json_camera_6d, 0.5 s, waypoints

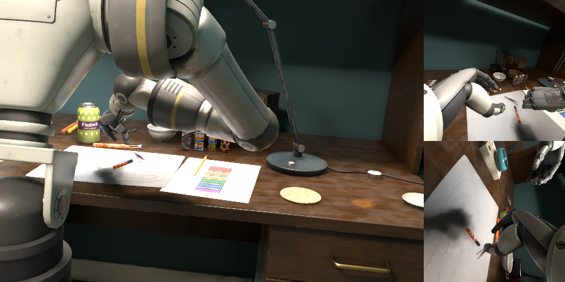R -241 -4 1193, 20 72 67, -86 -19 47, 15, tips 12 20 105, 13 59 105, 5 37 63, -9 34 55, -18 33 50. L -391 -110 1171, 76 63 16, -16 43 -89, 29, tips 13 -19 104, 18 -60 106, 3 -61 105, -10 -61 102, -23 -63 92. Camera 425, 6 -96 -27
{"right": {"position": [-0.241, -0.004, 1.193], "rotation": [-0.467, 0.671, -0.576, -0.860, -0.194, 0.472], "gripper": 0.015, "thumb": [0.012, 0.020, 0.105], "index": [0.013, 0.059, 0.105], "middle": [0.005, 0.037, 0.063], "ring": [-0.009, 0.034, 0.055], "little": [-0.018, 0.033, 0.050]}, "left": {"position": [-0.391, -0.110, 1.171], "rotation": [0.631, -0.647, -0.429, -0.164, 0.429, -0.888], "gripper": 0.029, "thumb": [0.013, -0.019, 0.104], "index": [0.018, -0.060, 0.106], "middle": [0.003, -0.061, 0.105], "ring": [-0.010, -0.061, 0.102], "little": [-0.023, -0.063, 0.092]}}

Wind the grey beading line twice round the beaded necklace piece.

{"right": {"position": [-0.251, 0.003, 1.197], "rotation": [-0.419, 0.696, -0.584, -0.886, -0.173, 0.430], "gripper": 0.016, "thumb": [0.012, 0.019, 0.105], "index": [0.013, 0.059, 0.105], "middle": [0.005, 0.037, 0.063], "ring": [-0.009, 0.034, 0.055], "little": [-0.018, 0.033, 0.051]}, "left": {"position": [-0.390, -0.108, 1.170], "rotation": [0.589, -0.679, -0.438, -0.154, 0.438, -0.886], "gripper": 0.029, "thumb": [0.013, -0.018, 0.104], "index": [0.018, -0.060, 0.105], "middle": [0.003, -0.060, 0.105], "ring": [-0.010, -0.061, 0.102], "little": [-0.023, -0.062, 0.092]}}
